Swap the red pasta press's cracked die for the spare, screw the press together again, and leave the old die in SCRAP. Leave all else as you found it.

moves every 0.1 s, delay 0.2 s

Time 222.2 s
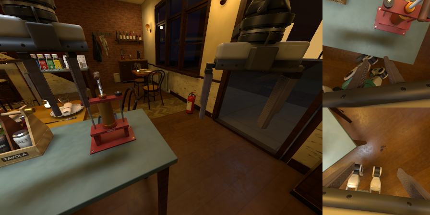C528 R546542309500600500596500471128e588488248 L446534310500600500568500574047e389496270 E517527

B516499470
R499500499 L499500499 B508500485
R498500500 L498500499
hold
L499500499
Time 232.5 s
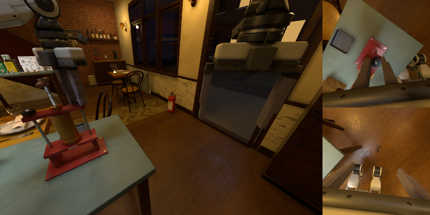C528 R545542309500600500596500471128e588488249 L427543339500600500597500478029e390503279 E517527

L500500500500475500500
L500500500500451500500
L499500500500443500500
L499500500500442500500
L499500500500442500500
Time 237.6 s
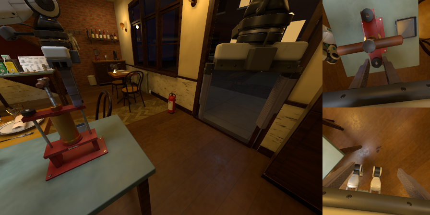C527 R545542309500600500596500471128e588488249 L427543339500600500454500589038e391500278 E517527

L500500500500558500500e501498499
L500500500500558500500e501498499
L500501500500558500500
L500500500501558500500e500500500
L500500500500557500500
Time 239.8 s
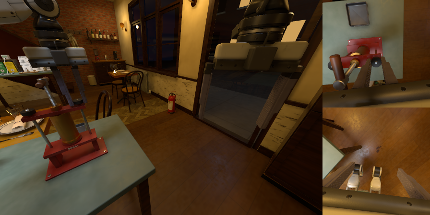C528 R545542309500600500596500471128e588488249 L427543339500600500570499572029e391498276 E517527

L498500499499442501500
L498500499499443501500
L498500499499443501500e507492496
L498499499499442500500
L498499498499442500500e502498500
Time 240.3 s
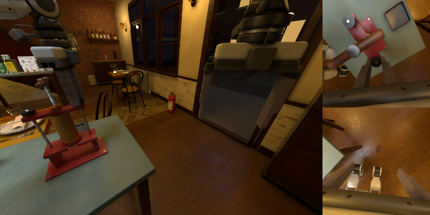C528 R545542309500600500596500471128e588488249 L427543339501600501478499598029e395492272 E517527

L498499498499442500500e499502503
L499499498498442500500e500500502
L499499498498443500500e500500501
L499499498499443500500e500500500
L499499498499442500500e501500499
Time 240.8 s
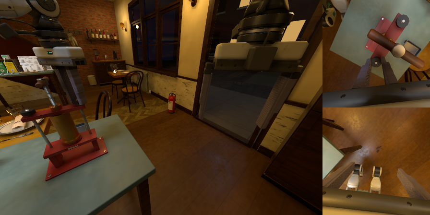C528 R545542309500600500596500471128e588488248 L427543339500600501401500514029e396490271 E517527

L500499498499442499500e500501500
L500499498499443499500e498502501
L500499498499443500500e499500500
L500499498500442500500e499501500
L501499498500442500500e500500499
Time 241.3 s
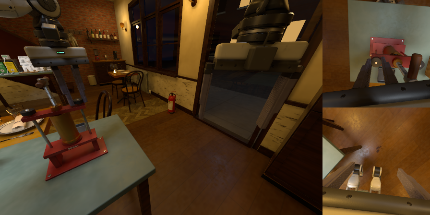C528 R545542309500600500596500471128e588488249 L427543339500600500442500418029e396490271 E517527

L501499499499443500500e502498499
L501499499500443500500
L501499499500446500510e507492495
L500500499500466500500
L500500500
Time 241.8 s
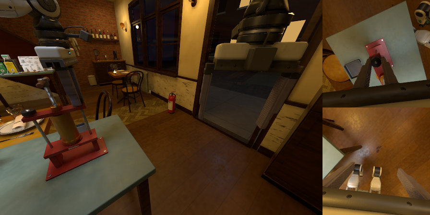C528 R545542309500600500596500471128e588488249 L427543339500600500547500412029e398489270 E517527

hold
hold
hold
hold
hold
L500500500500524500500
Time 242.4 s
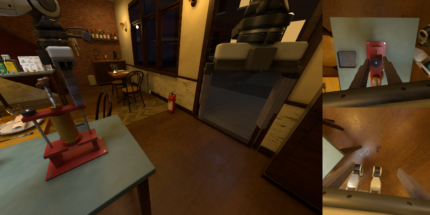C528 R545542309500600500596500471128e588488249 L427543339500600500571500429039e399488270 E517527

L500500500500548500500
L500500500500557500500
L500500500500557500500
L500500500499557500500
L500500500499558500500
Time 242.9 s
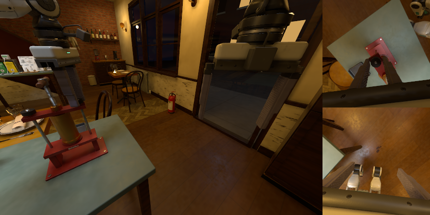C528 R545542309500600500596500471128e588488249 L427543339500600501509501400039e395492272 E517527

L500500500500558500500
L500500500500557500500
L500500500500557500500
L500500500500557499500
L500500500500557500500e498503502
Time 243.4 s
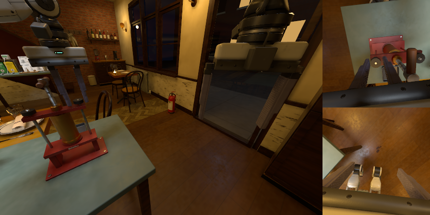C528 R545542309500600500596500471128e588488249 L427543339500600500416500446039e392498276 E517527

L500500500500557500500e501498499
L501500500500558500500
L500500500500558500500e501499500
L500500500500557500500
L501499500500557500500e501498499
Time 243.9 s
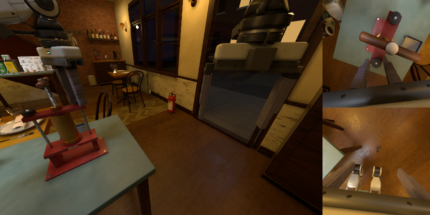C528 R545543309500600500596500471128e588488249 L427543339500600500414500551039e391500277 E517527

L500501500500557500500e501498498
L500500500501558500500
L500500500500558500500e499501500
L499500500500557500500e500499499
L500499500500557500500e500499498
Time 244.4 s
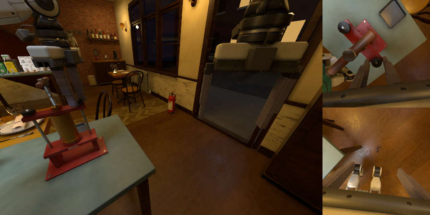C528 R545542309500600500596500471128e588488249 L427543339500600500506500600039e391500277 E517527

L500500500500557500500e500500500
L500500500500557500500e500499499
L500500500500558499500
L500500500500558499500
L500501500500553500461
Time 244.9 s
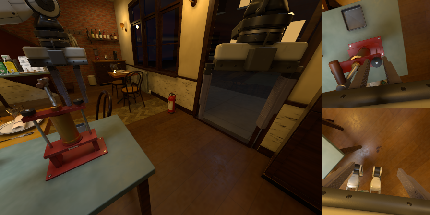C528 R545543309500600500596500471128e588488249 L427543339500600500591500541039e391500277 E517527

L500500500500533500500
hold
L500500500
L500501500500500500500
hold
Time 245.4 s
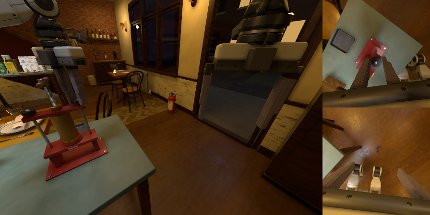C528 R545543309500600500596500471128e588488249 L427543339500600500598500479030e390502279 E517527

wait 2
L500500500500476500500
L500500500500451500500
L500500500500443500500
L500500500500443501500
L499500500500442501500
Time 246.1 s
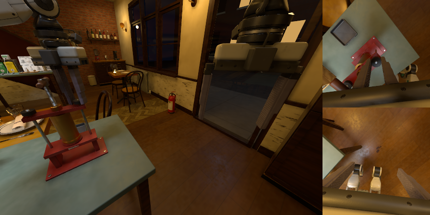C528 R545543309500600500596500471128e588488249 L427543338500600500599500516029e390501278 E517527

L499500500500442500500
L499500500499443501500
L499500500499443500500e509486492
L499500499499442500500
L499500499499442501500
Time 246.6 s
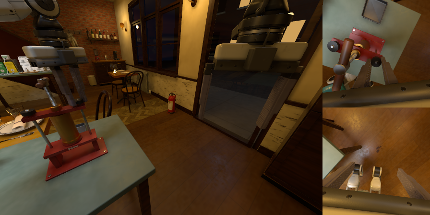C528 R545543309500600500596500471128e588488249 L427543339500600500532500595029e393496275 E517527

L499500499499443501500e506493496
L499500498499443500500
L499500498499442500500e502498500
L499500498498442500500e499502503
L499500498499443500500e500501502
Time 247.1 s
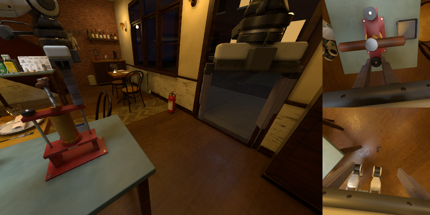C528 R545542309500600500596500471128e588488249 L427543339500600501430499571029e397490271 E517527

L499500498499443500500e500501501
L500500498499442500500e500500501
L500500498499442499500e501499500
L500500498499443499500e500501500
L500500498499443500500e498503501
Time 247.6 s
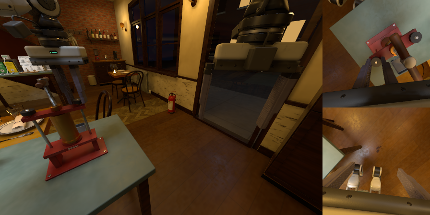C528 R545542309500600500596500471128e588488249 L427543339499600501405500469029e396490271 E517527

L501500498499443499500e500500500
L501500498499443499500e500500500
L501500498499443500500e499501500
L501500499500443500500e500499500
L501500499500442500500
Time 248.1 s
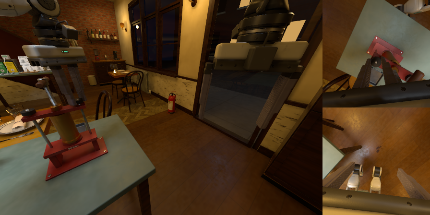C528 R545542309500600500596500471128e588488249 L426542339500600500473500404029e397490271 E517527

L501500499500446500510
L501500499500467500500
L501500500500489499500
hold
hold
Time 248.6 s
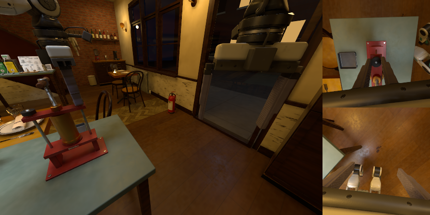C528 R545543309500600500596500471128e588488249 L427543339500600500570501429029e399487269 E517527

hold
hold
hold
L500501500500524500500
L500501500500548500500
L499500500500556500500
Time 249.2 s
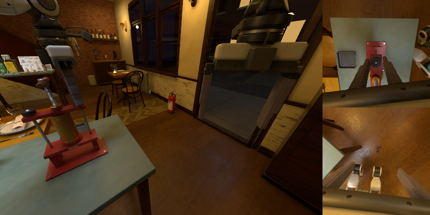C528 R545543309500600500596500471128e588488249 L427543339500600500567500426039e399487269 E517527

L500499500500556500500
L500500500500556500500
L500501500500556500500
L500501500500556500500
L500500500500556500500
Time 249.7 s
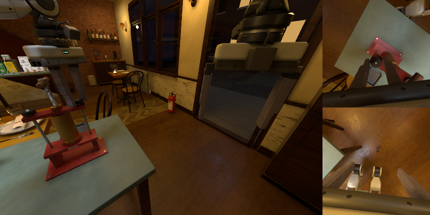C528 R545543309500600500596500471128e588488249 L427543339500600500468500405039e394494273 E517527

L500500500500556500500
L500500500500557500500
L500500500500557500500e499503502
L500500500500556500500
L500500500500556500500e500500500
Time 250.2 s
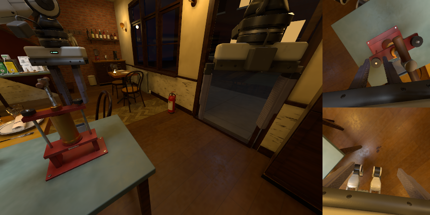C528 R545542309500600500596500471128e588488249 L427543339500600500401500483039e391499277 E517527

L500501500500552500461
L500500500500532500500
L500500500500511500500
hold
hold
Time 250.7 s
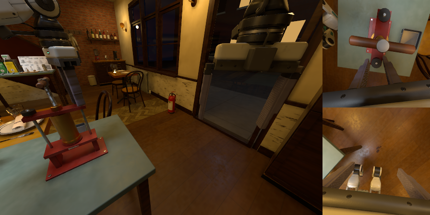C528 R545543309500600500596500471128e588488249 L427543339500600500421500561033e391500277 E517527

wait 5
L500499499
hold
hold
L500499499500477500500
L500499499500453500500
L500499499500444500500
L500499499500443500500
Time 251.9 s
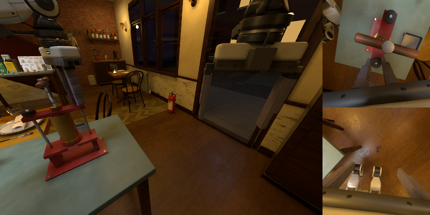C528 R545543309500600500596500471128e588488249 L427543338500600500408500540029e391500277 E517527

L500499499500443500500
L500499499500443500500
L499499499500443501500
L499499499499443501500
L499499499499443500500e507492495
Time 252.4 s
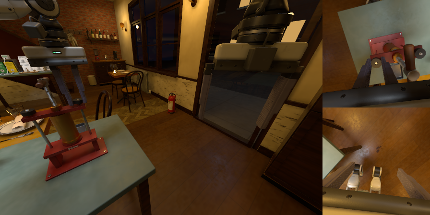C528 R545543309500600500596500471128e588488249 L427543339500600500421501438029e394494273 E517527

L499499499499444500500e503497498
L499498499499444501500e503497499
L499497498499443501500e501499500
L499495498499443500500
L499494498499447500500
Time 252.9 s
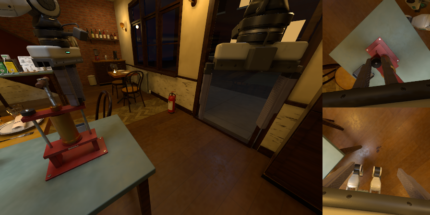C528 R545542309500600500596500471128e588488248 L427543339500600501517501401029e397490271 E517527

L499496498499467501500
hold
L499499498500498500500
hold
hold
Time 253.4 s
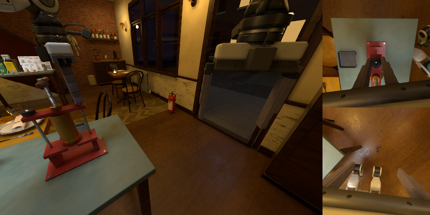C528 R545542309500600500596500471128e588488248 L427541339500600501571500429029e399487269 E517527

L499494498
L500488496499503501500
L506483487499513501500
L512481477500527500500
L519490467500541500500
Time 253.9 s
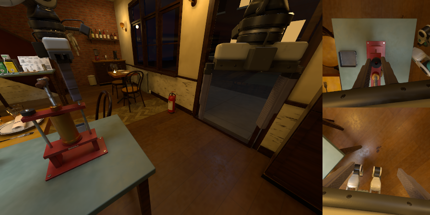C528 R545542309500600500596500471128e588488249 L427538337500600500568500427029e400487269 E517527

L522502461499550500500
L520516464499554500500e476519497
L517527471499555499500
L513534478498555499500
L510537483499555500500
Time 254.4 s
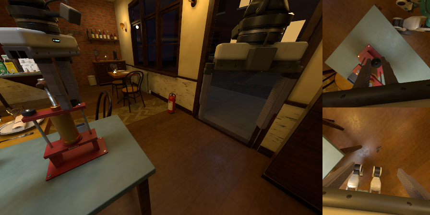C527 R545542309500600500596500471128e588488249 L436537321499600501499501400029e392490264 E517527

L508538487500555500500
L507538489499555499500
L506538490499555499500
L505539491500555500500e489528512
L505541492500555500500
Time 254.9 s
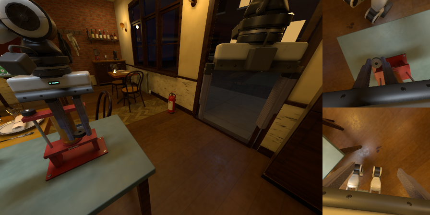C528 R545542309500600500596500471128e588488249 L442559311500600500408500461029e382504269 E517527

L504543493500555500500
L503546494500555500500
L502548496500554499500
L501545498500546499500
L500539499500535500500
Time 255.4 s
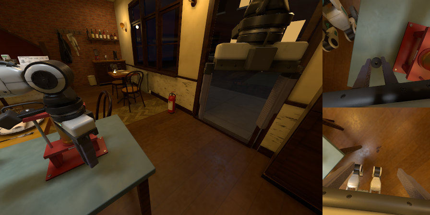C528 R545542309500600500596500471128e588488249 L445583307500600500421500561029e377518274 E517527

L500527500500519500500
L500516500501506500500
L500508500501501500500
L500503500500500500515e499505501
L500501500
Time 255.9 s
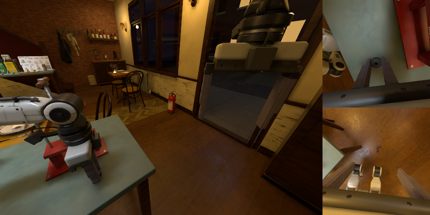C528 R545542309500600500596500471128e588488249 L445599307500600500454500589029e376525276 E517527

hold
hold
hold
hold
hold
